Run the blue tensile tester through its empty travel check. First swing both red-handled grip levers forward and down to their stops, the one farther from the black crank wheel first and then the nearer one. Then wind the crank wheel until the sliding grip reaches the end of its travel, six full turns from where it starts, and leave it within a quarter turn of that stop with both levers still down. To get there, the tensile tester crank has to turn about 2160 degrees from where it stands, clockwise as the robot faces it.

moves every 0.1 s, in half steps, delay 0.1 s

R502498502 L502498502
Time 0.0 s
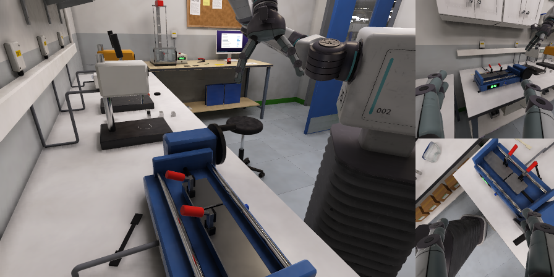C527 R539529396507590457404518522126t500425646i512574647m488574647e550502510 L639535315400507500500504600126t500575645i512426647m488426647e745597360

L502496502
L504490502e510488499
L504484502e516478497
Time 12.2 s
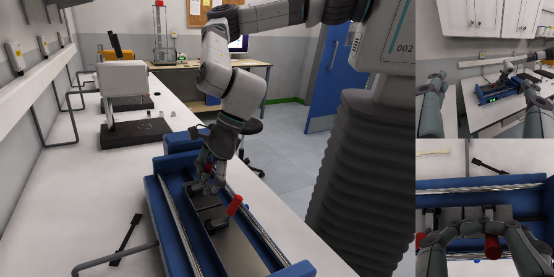C527 R501587360465593485462501592026t500471639i512479606m488551647e514501458 L638495315400507500500504600126t500575645i512426647m488426647e757547360

R514496505i500501501
Ri500502503
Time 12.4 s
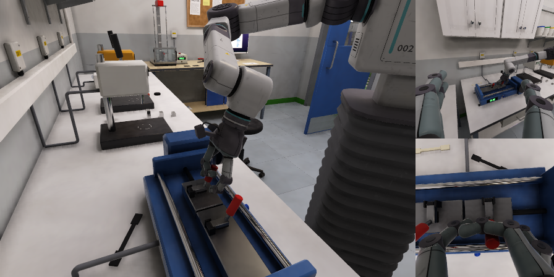C527 R503587361465593485462501592026t500471639i512478604m488551647e514500458 L639495315400507500500504600126t500575645i512426647m488426647e757547360

Ri500503504
Ri500503504
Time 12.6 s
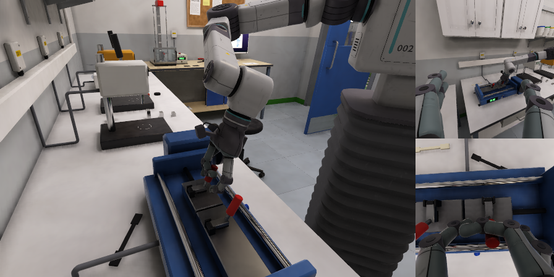C527 R503587361465593486462500592026t500471639i512479606m488551647e514501458 L638495315400507500500504600126t500575645i512426647m488426647e757547360

R508496504i500503504
R508480504i500502503
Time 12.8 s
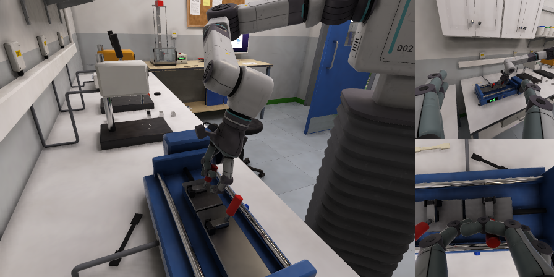C527 R504586361465593486462500592027t500471639i512479607m488551647e514501458 L638495315400507500500504600126t500575645i512426647m488426647e757547360

R506460506i500501501
R506436506i500500498
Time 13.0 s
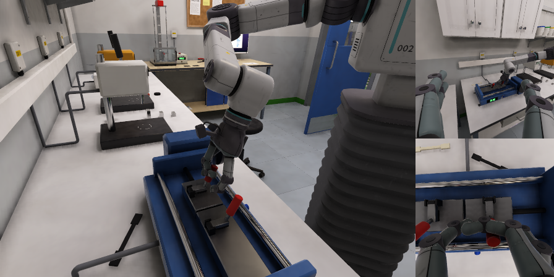C527 R504586361466593486462500592027t500471639i512481609m488551647e514500458 L639495315400507500500504600126t500575645i512426647m488426647e757547360

R505422512i500498496
R514422533502500502500i500498497
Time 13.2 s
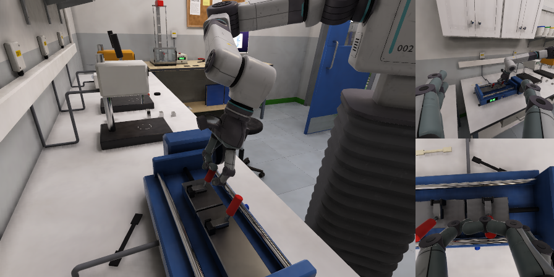C527 R504580362465593486462500592027t500471639i512481609m488551647e514498460 L639495315400507500500504600126t500575645i512426647m488426647e757547360

R521432559504500506500
R529454584506500508500
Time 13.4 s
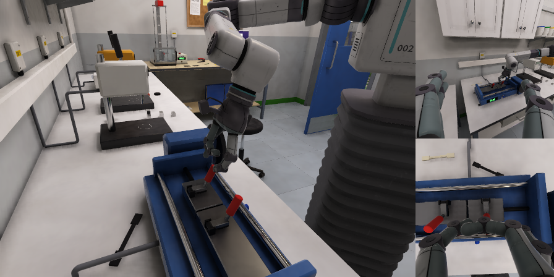C527 R505572365465593486461499592027t500471639i512480606m488551647e514494463 L639495315400507500500504600126t500575645i512426647m488426647e757547360

R535476594506500508500
R538486602508500506500
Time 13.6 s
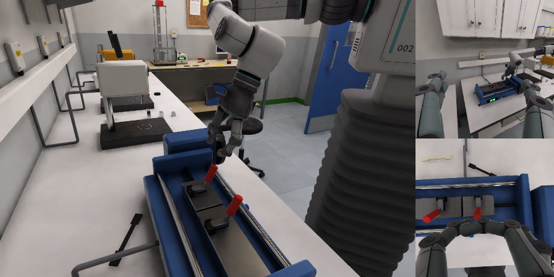C527 R508567373462592487461497592027t500471639i512479606m488551647e515489470 L639495315400507500500504600126t500575645i512426647m488426647e757547360

R538486600508500506500
R536486598508500508500
